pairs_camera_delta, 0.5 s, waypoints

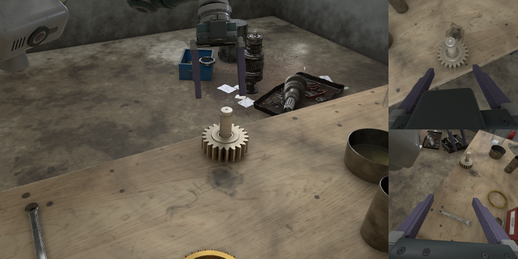R -270 -30 355, 54 22 81, 72 37 -58, 80. L 54 -79 677, 7 100 -3, -100 7 -6, 80. Camera 419, -1 -82 -57

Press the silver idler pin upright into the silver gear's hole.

done
